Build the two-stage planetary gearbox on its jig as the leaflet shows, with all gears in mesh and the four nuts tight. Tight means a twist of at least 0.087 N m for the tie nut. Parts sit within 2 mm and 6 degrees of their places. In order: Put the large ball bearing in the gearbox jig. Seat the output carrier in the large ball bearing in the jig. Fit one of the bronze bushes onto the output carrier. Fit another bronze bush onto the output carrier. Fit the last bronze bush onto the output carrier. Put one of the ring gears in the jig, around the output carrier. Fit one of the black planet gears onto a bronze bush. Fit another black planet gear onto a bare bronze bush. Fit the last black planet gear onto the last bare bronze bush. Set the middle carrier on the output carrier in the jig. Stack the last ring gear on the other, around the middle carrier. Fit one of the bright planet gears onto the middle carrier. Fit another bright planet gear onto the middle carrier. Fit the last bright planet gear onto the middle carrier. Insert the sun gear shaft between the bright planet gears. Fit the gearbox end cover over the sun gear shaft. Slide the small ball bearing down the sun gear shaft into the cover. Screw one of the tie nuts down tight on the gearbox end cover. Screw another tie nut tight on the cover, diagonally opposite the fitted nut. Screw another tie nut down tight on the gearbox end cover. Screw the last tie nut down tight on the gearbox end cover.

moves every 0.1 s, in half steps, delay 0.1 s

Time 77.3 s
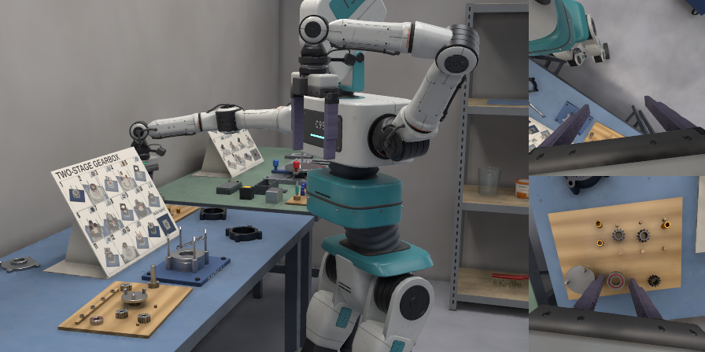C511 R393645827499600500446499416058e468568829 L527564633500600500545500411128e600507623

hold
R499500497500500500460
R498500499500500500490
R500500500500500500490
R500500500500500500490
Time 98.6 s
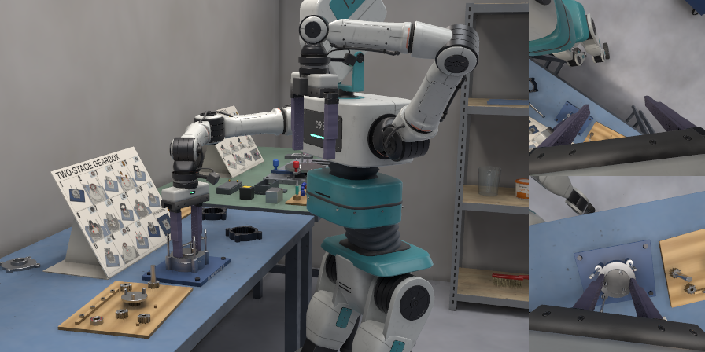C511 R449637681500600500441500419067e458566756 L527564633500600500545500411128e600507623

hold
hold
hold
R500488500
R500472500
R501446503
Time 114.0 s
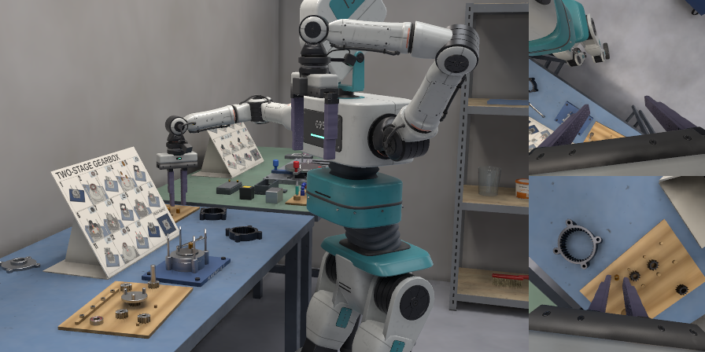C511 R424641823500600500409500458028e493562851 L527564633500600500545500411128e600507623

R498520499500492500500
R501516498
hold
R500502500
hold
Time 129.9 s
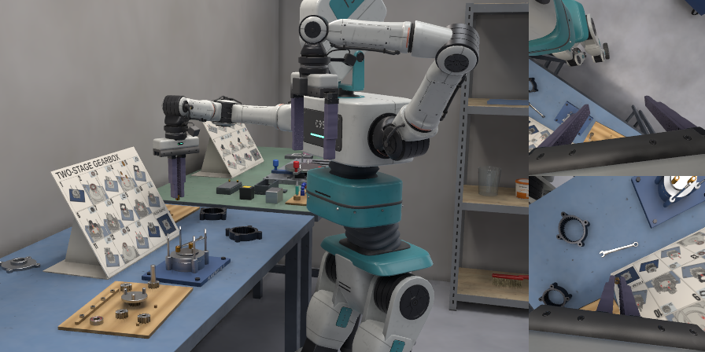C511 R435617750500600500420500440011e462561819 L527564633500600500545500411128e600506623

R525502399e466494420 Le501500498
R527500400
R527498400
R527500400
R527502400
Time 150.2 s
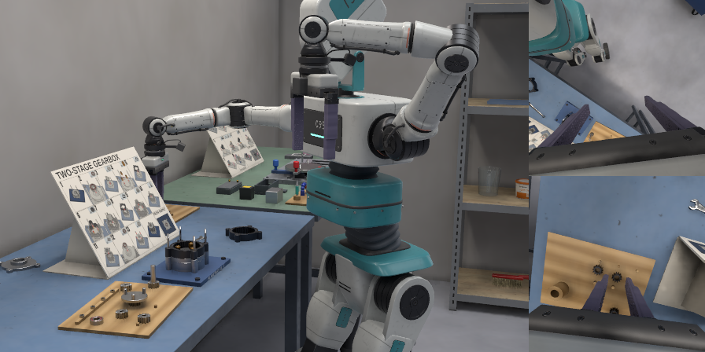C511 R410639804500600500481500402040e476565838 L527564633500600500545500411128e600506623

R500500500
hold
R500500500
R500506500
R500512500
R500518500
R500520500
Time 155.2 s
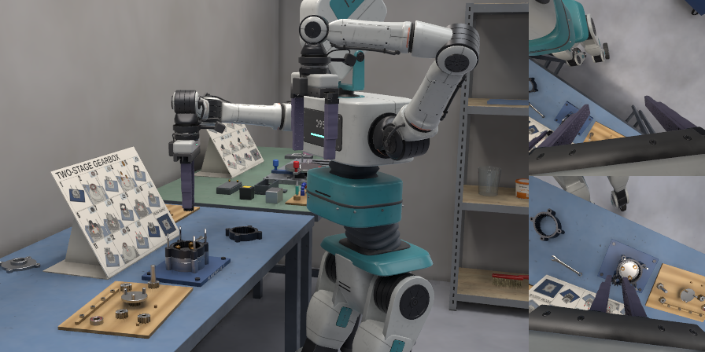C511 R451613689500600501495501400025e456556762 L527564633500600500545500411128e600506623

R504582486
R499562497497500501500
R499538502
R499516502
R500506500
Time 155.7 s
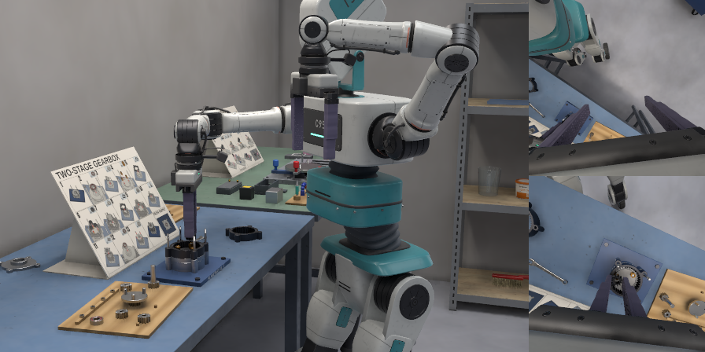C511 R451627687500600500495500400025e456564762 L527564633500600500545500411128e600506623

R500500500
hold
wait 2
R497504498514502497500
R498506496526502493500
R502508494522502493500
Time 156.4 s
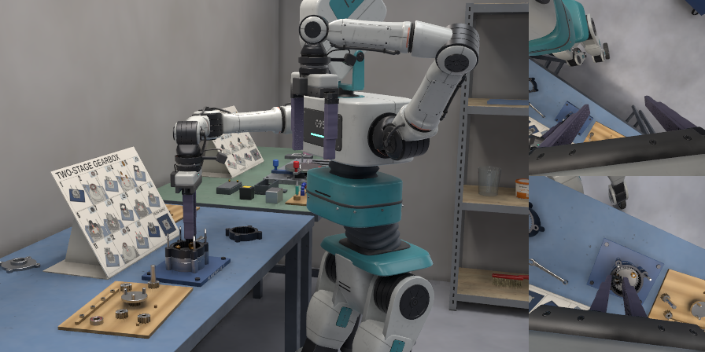C511 R451628687502600507494507400025e458563754 L527564633500600500545500411128e600506623

R499508497509500497500
R499506502501492498500
R500506500500488500500
R502504501501506503500
R502502501501520503500
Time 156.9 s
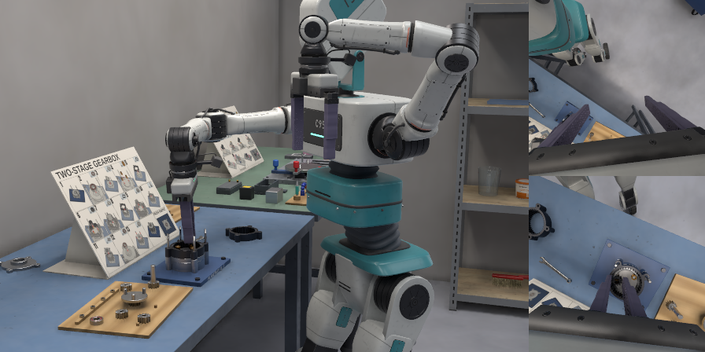C511 R451629686504599514499514401025e460563751 L527564633500600500545500411128e600506623

R501502503500504500500
R498502503499484497500
R501502503500496500500
R502502501499518502500
R502500501492512504500
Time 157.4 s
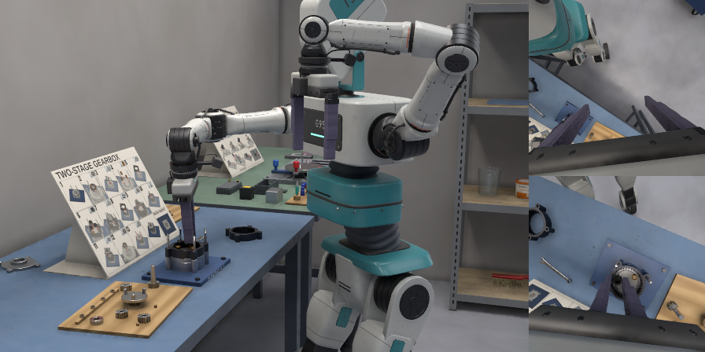C511 R451629687504599514493514401025e459564752 L527564633500600500545500411128e600506623

R502500501483494503500
R501502503481490504500
R500502500484496502500
R500500500492500502500
hold
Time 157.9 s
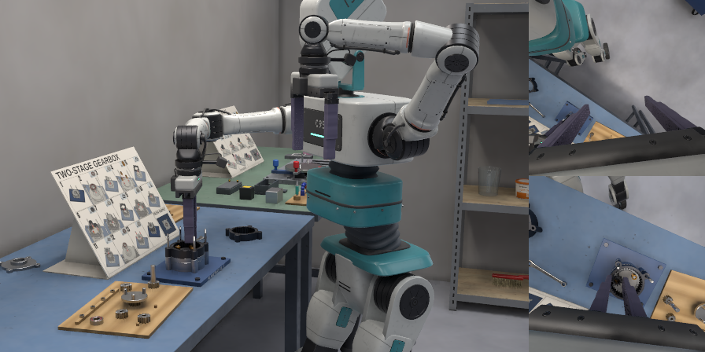C511 R451630687500600501494501400025e456565761 L527564633500600500545500411128e600506623

hold
hold
R500506500500498500500
R498510499500496500510
R500508500500498500507
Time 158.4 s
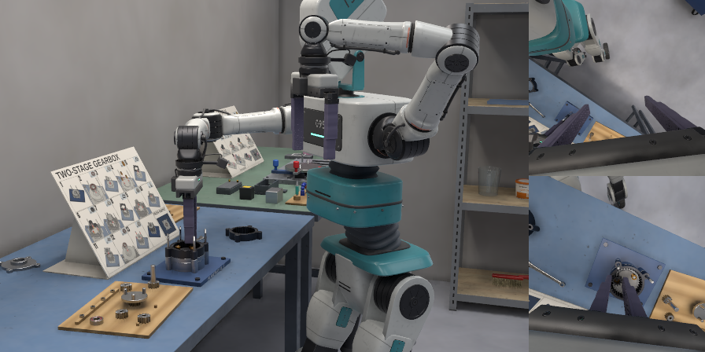C511 R451631687500600500495500400025e456565762 L527564633500600500545500411128e600506623

R500502500
hold
hold
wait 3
R500486500
R500470500
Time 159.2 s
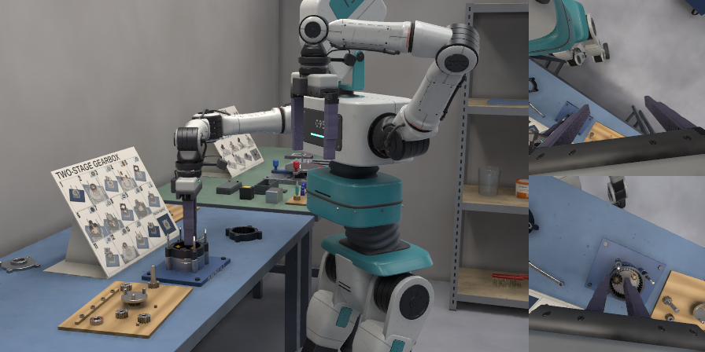C511 R451631687500600500495500400032e456565762 L527564633500600500545500411128e600506623

R498444506
R495428518
R487438549500504500500
R476458580500508500508
R471478598500510500500e487486597
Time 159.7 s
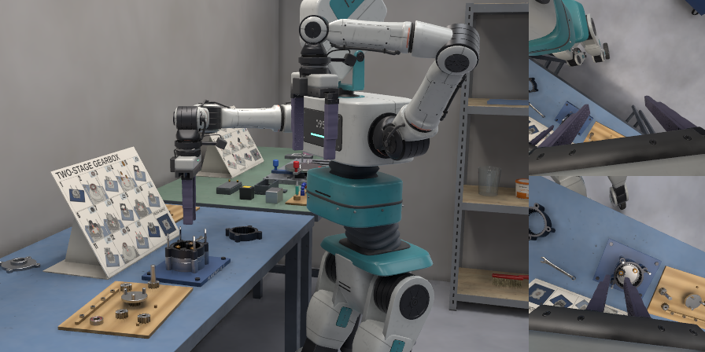C511 R449616694499600500493500400032e454558772 L527564633500600500545500411128e600506623

R472492601501510498500
R472496601501510498500
R469496602501510498500
R469498602501510498500
R471498603503510499500
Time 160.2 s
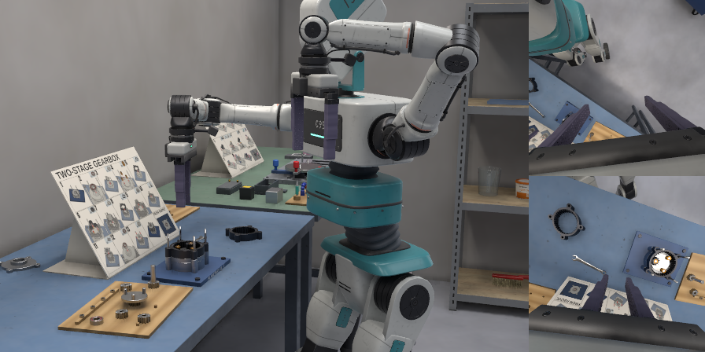C511 R441613723500600499483499401040e455558799 L527564633500600500545500411128e600506623

R471496603503510499500
R471496603500510500500
R471496603500510500500
R469496602503510499500
R470496600503510499500
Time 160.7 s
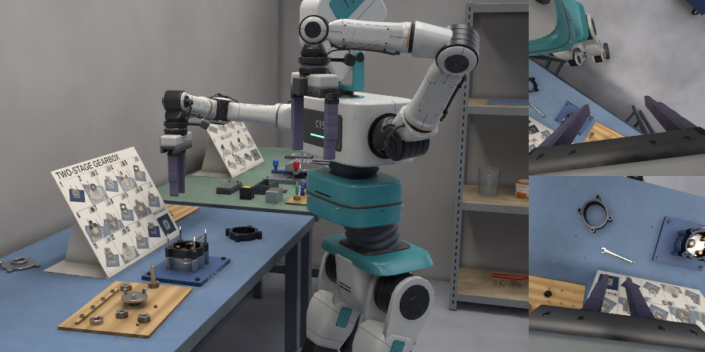C511 R434612751500600499474499403040e463559821 L527564633500600500545500411128e600506623

R472496601500510500500
R471496603500510500500
R469496602503510499500
R469496602503510499500
R469496602502510501500
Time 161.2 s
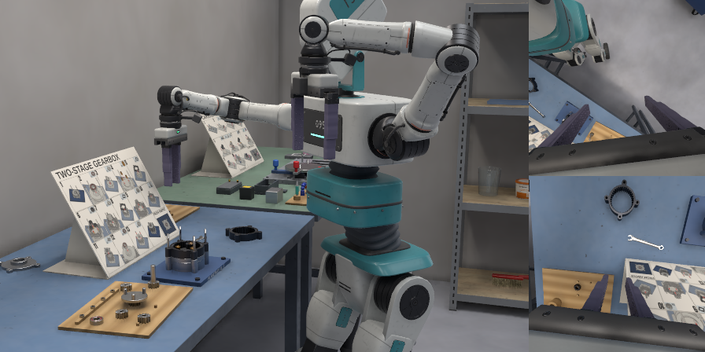C511 R426611779500600500465500406040e474560836 L527564633500600500545500411128e600506623

R471498603500510500500
R472500601500510500500
R471514598502510501500
R472534590502510501500
R479562568502508501500
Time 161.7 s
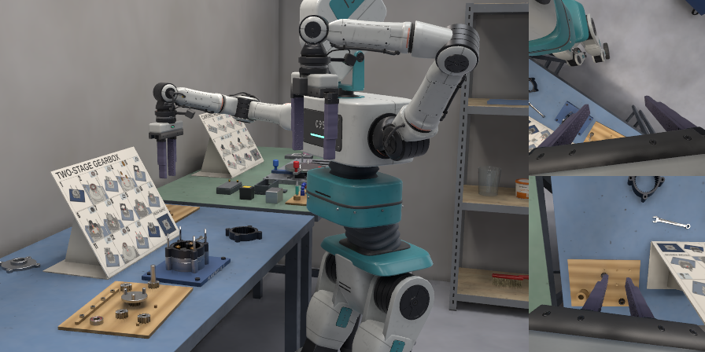C511 R418613807500600499456500410040e483561844 L527564633500600500545500411128e600506623

R485586545
R492594523
R497586508
R500562500
R501538498
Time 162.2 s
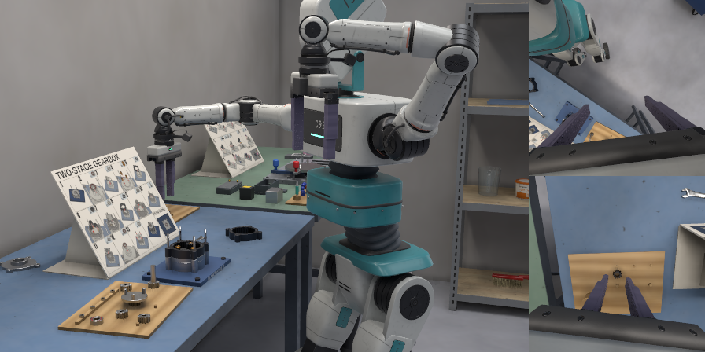C511 R416634816500600500454500411040e485563845 L527564633500600500545500411128e600506623

R499518497
hold
R500500500
hold
hold
R500506500
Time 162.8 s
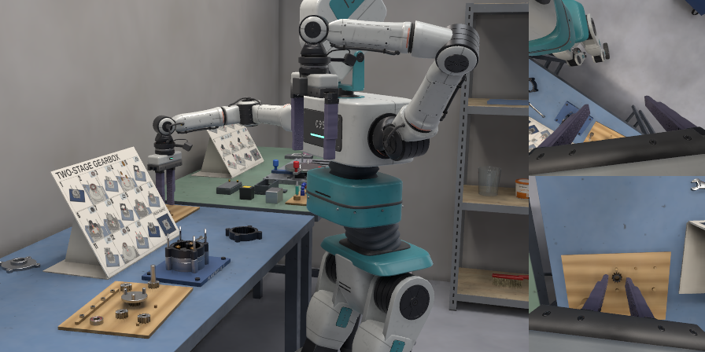C511 R416639816500600500454500411040e485564845 L527564633500600500545500411128e600506623

R500512500500502500500
R500518500
R498520499
R500518500
R500512500
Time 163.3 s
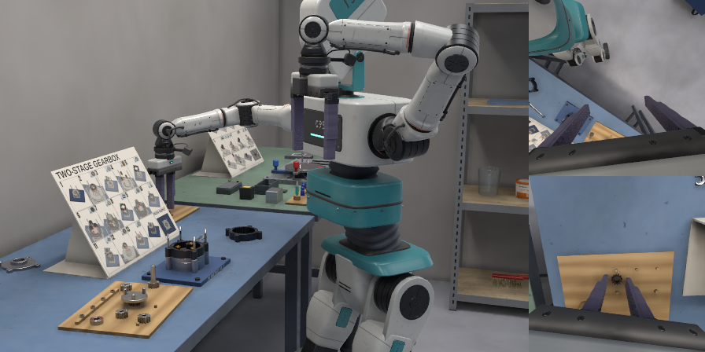C511 R415643816500600500453500412040e484565845 L527564633500600500545500411128e600506623

hold
hold
R500500500500500500460
hold
hold
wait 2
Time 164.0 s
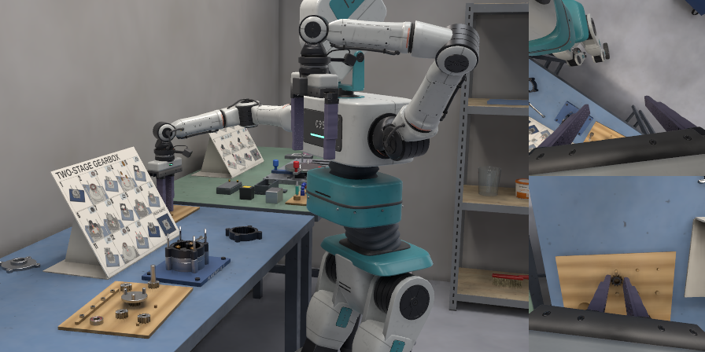C511 R416644816500600500453500412025e484565845 L527564633500600500545500411128e600506623

hold
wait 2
R500490500
R500476500
R500456500
R502438501
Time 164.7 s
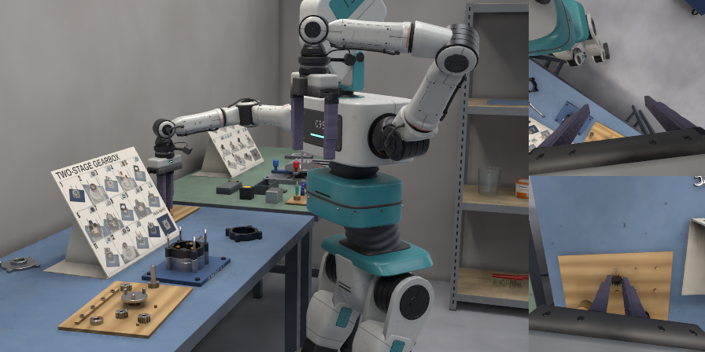C511 R415639816499600500453500412025e484564845 L527564633500600500545500411128e600506623

R502416497
R503402488
R506404468
R511416447501496498500
R518438426501492498500
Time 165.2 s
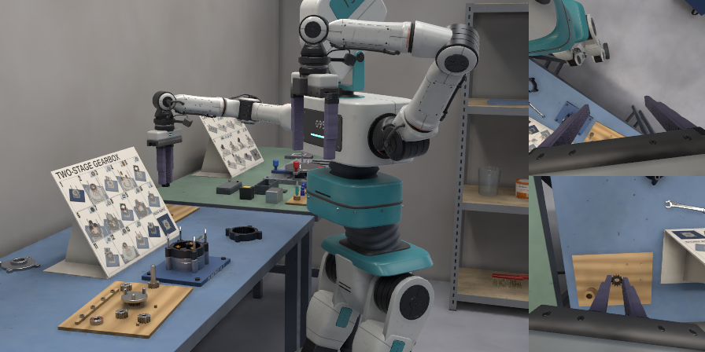C511 R417616811499600500453500412025e484562845 L527564633500600500545500411128e600506623

R523462407498490499500
R522484397498490499500
R523496396500490500500
R523502396500490500500e463496459 Le500500500
R523502396498490499500e460494452
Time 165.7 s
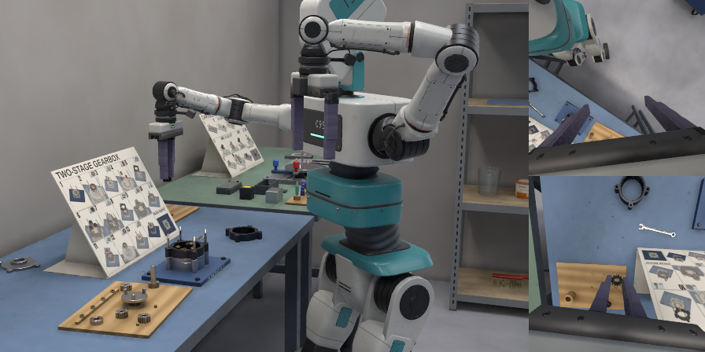C511 R422609784499600501462500408025e475562837 L527564633500600500545500411128e600506623

R523500396498490499500e460496448
R523502396498490499500
R524502394498490499500
R524502394498492499500
R523500396499492502500
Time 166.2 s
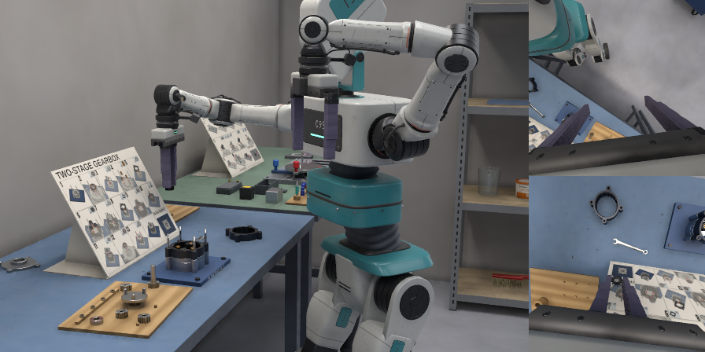C511 R428610755500600500470500404025e463561821 L527564633500600500545500411128e600506623

R522500397499490502500
R521500394498490499500
R521502394498490499500
R523502396499490502500
R523500396499490502500
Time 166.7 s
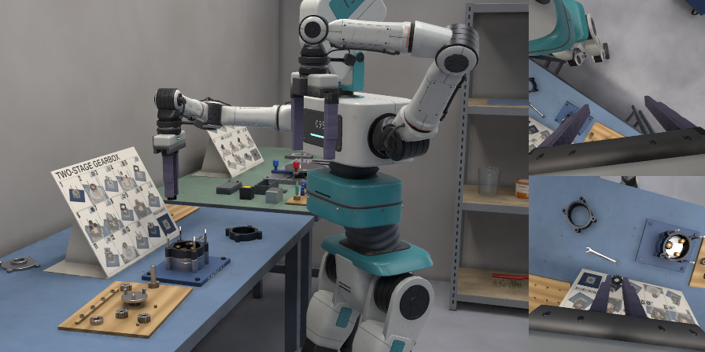C511 R435610723500600500480500402025e454561793 L527564633500600500545500411128e600506623

R523500396499490502500
R523502396499492502500
R523502396497492501500
R523502396498490499500
R523512400499490502500
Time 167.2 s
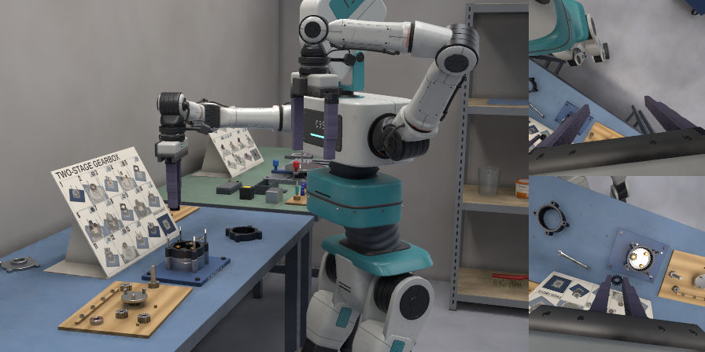C511 R440610697500600500488500401025e454559772 L527564633500600500545500411128e600506623

R520528408499490502500
R512554438
R505574470
R501564491
R499540497
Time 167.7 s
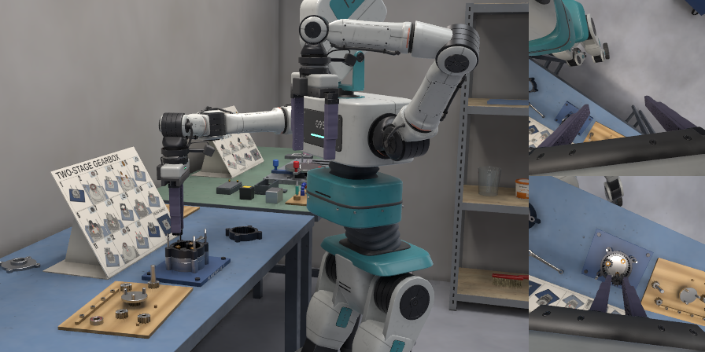C511 R444624680500600500493500400025e459564753 L527564633500600500545500411128e600506623

R500518500
hold
R499500502
hold
hold
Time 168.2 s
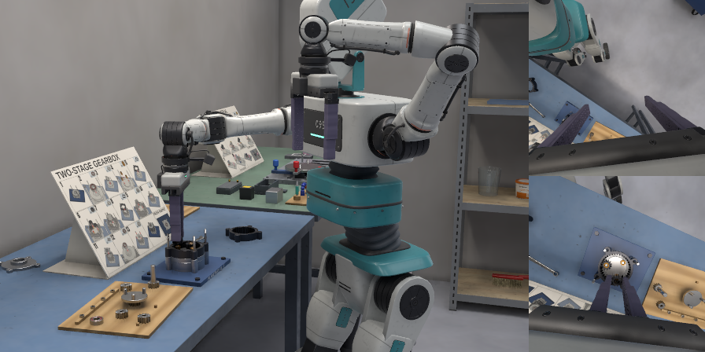C511 R444627680500600500493500400025e459566753 L527564633500600500545500411128e600506623

hold
R502504501497498515500
R505508503494498527500
R506508502494500520500
R503508499497498508500
R501508498501492503500
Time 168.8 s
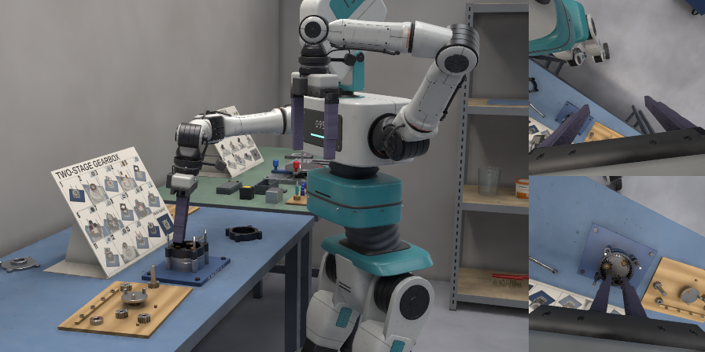C511 R444628680486599497494496400025e457566757 L527564633500600500545500411128e600506623

R500506500502490501500
R499502502500506500500
R496502502498520499500
R498502499500504500500
R498502499502484501500
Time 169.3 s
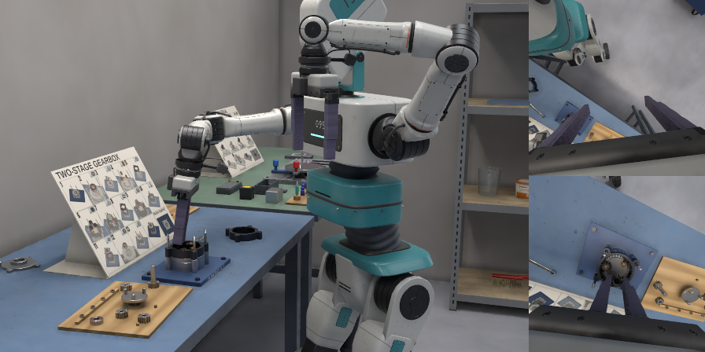C511 R444629680485599497491496400025e457566757 L527564633500600500545500411128e600506623

R498500499500496500500
R497500501497518498500
R498502499501510491500
R498502499505494484500
R498500499505492482500
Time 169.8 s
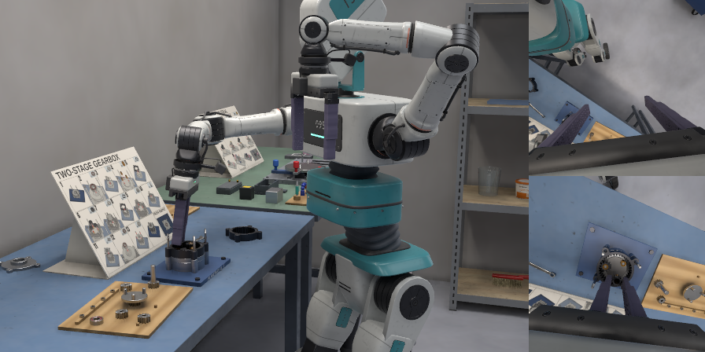C511 R444629680490599498492497400025e458567755 L527564633500600500545500411128e600506623

R500500500504496483500
hold
hold
hold
R500500500
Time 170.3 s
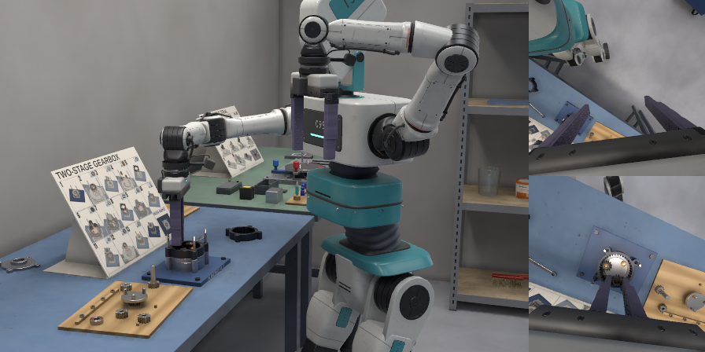C511 R444630680499600500494500400025e459567753 L527564633500600500545500411128e600506623

hold
R498506499
R498510499501498498510
R500508500501498498507
hold
hold
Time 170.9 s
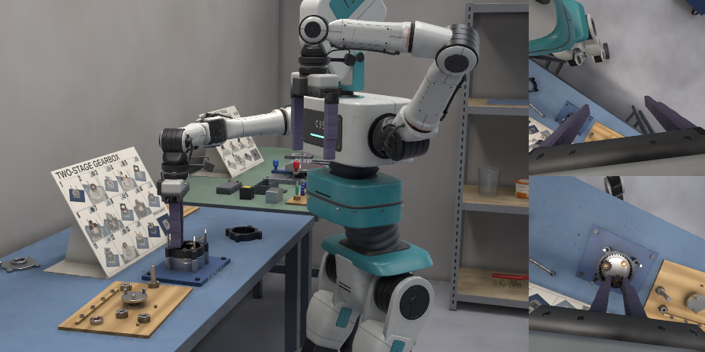C511 R444631680500600501495501400027e459568753 L527564633500600500545500411128e600506623

hold
hold
hold
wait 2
R500486500
R499470502
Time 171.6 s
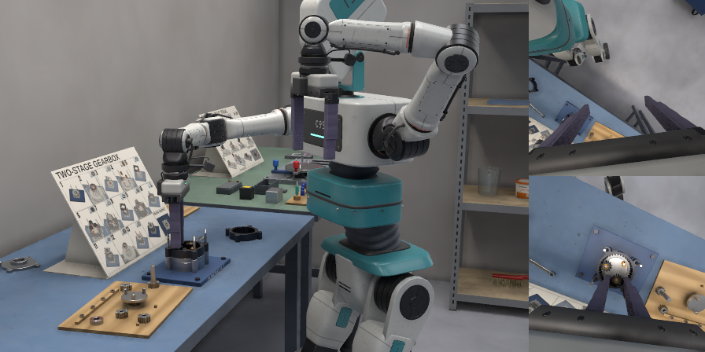C511 R444631680500600500495500400032e459568753 L527564633500600500545500411128e600506623

R499446509
R497432522500500500508
R494446553500504500500
R489472586500508500500
R486490601500510500500
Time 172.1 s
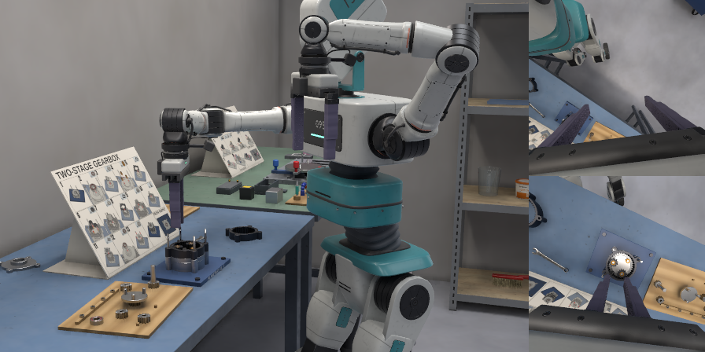C511 R443617688499600500493500400033e455561765 L527564633500600500545500411128e600506623

R487500604501510498500
R486506606501508498500
R486506606501508498500
R486506606501510498500
R486506606501510498500
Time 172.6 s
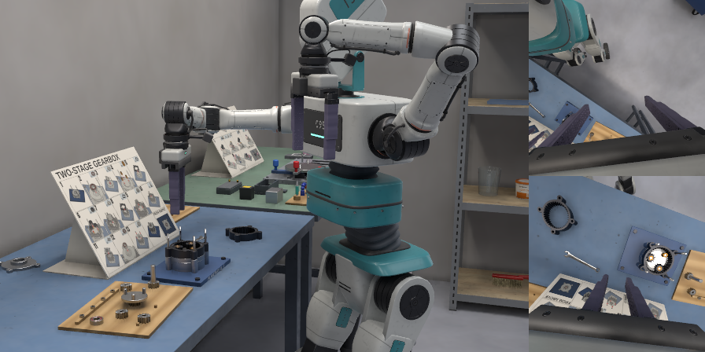C511 R439617717499600499484499401040e454564793 L527564633500600500545500411128e600506623

R487504604501508498500
R487504604501508498500
R487504604501510498500
R487504604503510499500
R487504604503508499500
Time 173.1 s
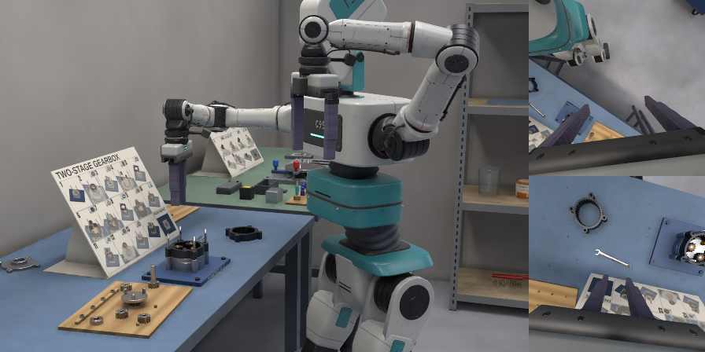C511 R436618746500600499476499403040e462565818 L527564633500600500545500411128e600506623

R486504606501508498500
R484504604500510500500
R481504602500510500500
R473506600503510499500
R464508598503510499500
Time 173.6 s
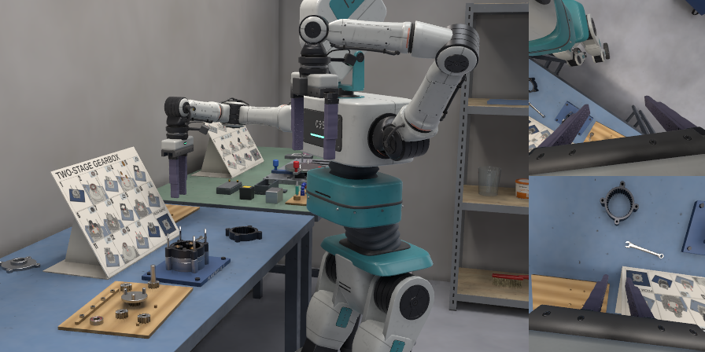C511 R431620775500600499467499405040e475564837 L527564633500600500545500411128e600506623

R453508594500510500500
R443510587500508500500
R432512575502508501500
R422516564502510501500e483498486
R414522551502510501500
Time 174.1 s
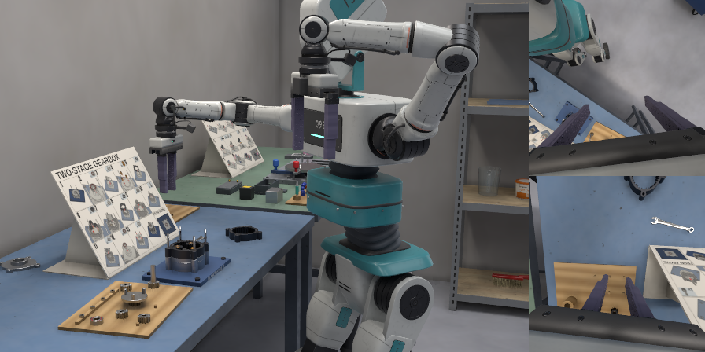C511 R416623799500600499459499409040e478564840 L527564633500600500545500411128e600506623

R405524538502510501500
R400530521502510501500
R401534509501508503500
R414540503502506504500
R430542502502506504500
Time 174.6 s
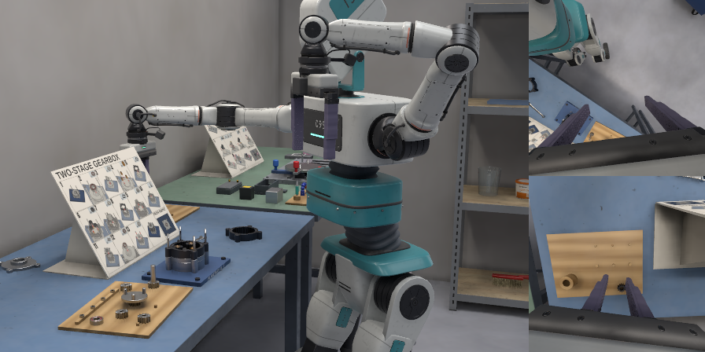C511 R394630807501600499452500412040e466566825 L527564633500600500545500411128e600506623

R458538499
R483532496
R494520498
hold
hold
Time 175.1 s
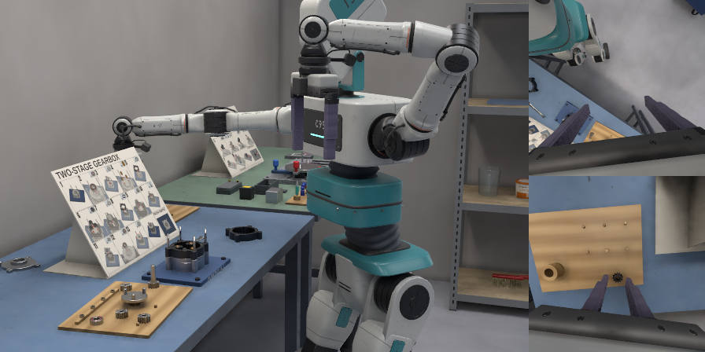C511 R384639807500600499450500414040e459568812 L527564633500600500545500411128e600506623

hold
R501506498
R499512497
R499518497
R499520497500502500500
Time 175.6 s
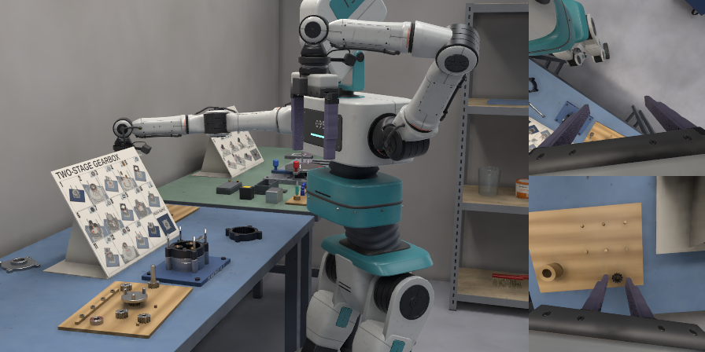C511 R384641807500600500450500414040e459570812 L527564633500600500545500411128e600506623

R498516499
R498512499
hold
hold
R502500501500500500460
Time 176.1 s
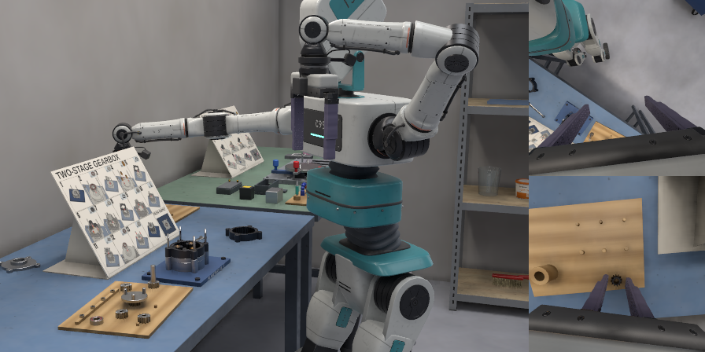C511 R384644807500600500449500414040e459571811 L527564633500600500545500411128e600506623

hold
R500500500
hold
hold
hold
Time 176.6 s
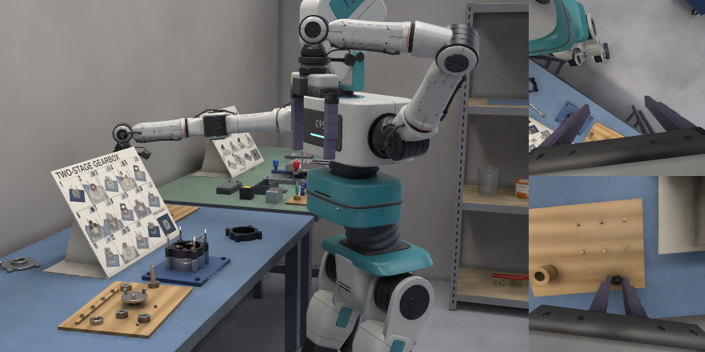C511 R384644807500600500449500414025e459571811 L527564633500600500545500411128e600506623

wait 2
R500490500
R500478500
R500460500
R500444500
R503424499
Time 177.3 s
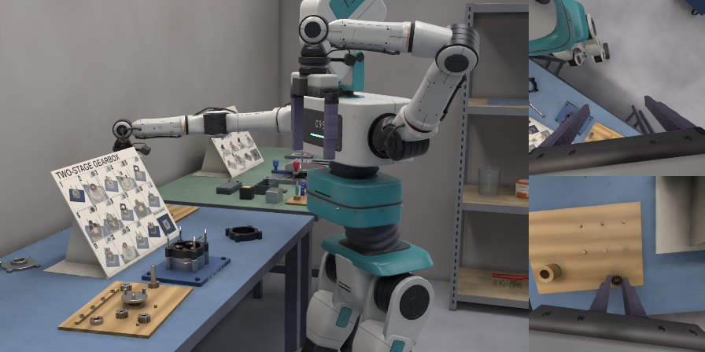C511 R384637807500600500449500414025e459567812 L527564633500600500545500411128e600506623

R507408497
R520404492
R535410480
R553426470
R568442458499504497500
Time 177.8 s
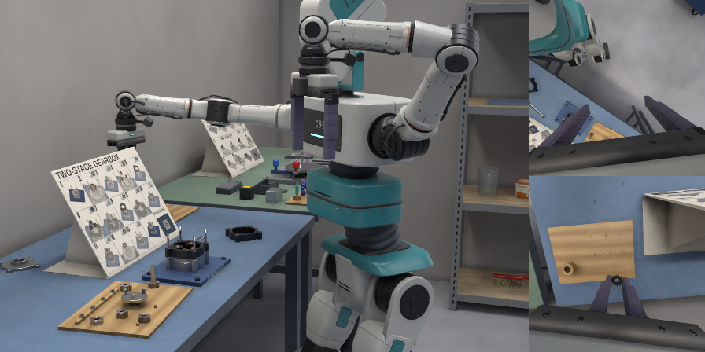C511 R389613804499600500449500414025e463559821 L527564633500600500545500411128e600506623

R580460452499506497500
R586476449499504497500
R587486447499504497500
R587488447498504496500
R588490446498504496500
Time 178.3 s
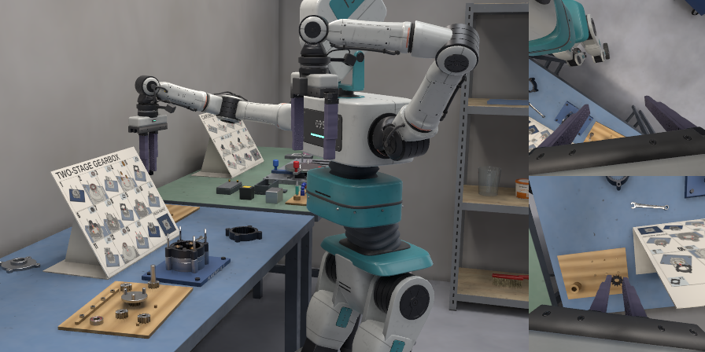C511 R411604790499600501445500416025e471560832 L527564633500600500545500411128e600506623

R588490446499506497500
R588488446e511494512
R588488446497504498500e507490507
R588488446498504496500
R588490446499504497500
